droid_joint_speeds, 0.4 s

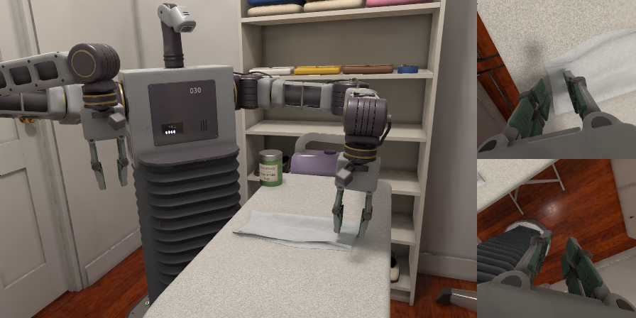R joints 116 66 -99 122 -73 97 -125, 447 -255 1044, -1 0 -100, 1 -100 0, 30. L joints 87 38 -84 78 91 -94 -4, 657 202 922, -6 -5 -100, -70 -71 7, 37. Torso joints 274. Camera 1228 -286 1283, -89 36 -28, 39 92 -4

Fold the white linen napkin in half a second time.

[0.00, 0.00, 0.00, 0.00, 0.00, 0.00, 0.00, 0.73, -0.01, 0.01, 0.00, 0.02, -0.02, 0.02, -0.04, 0.67, 0.000]
